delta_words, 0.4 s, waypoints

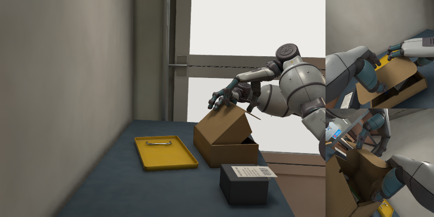R 237 315 1316, -55 67 -50, -33 -73 -60, 88, tips 22 8 155, 30 117 154, 6 117 154. L 302 251 1220, -26 97 -1, 96 26 5, 70, tips 21 -13 153, 30 -103 155, 6 -103 155. Base. Camera 455, 0 22 98, 100 -2 0

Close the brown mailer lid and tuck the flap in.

R left 4 down 7 near 1 tipnear 1 open 12t500488499i500500500m500501500 L left 14 down 40 near 1 tipleft 2 open 1t500500500i500500500m500500500 B500500500
